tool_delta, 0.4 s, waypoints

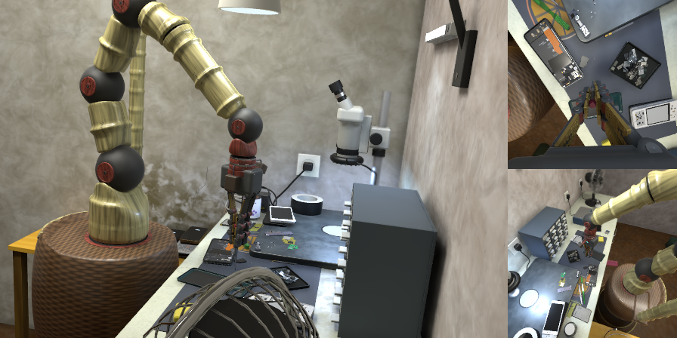R -8 431 1152, 0 100 0, 84 0 -54, 10. Camera 519, 2 22 98, 100 -8 0

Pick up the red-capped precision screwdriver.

R502503500504498500491
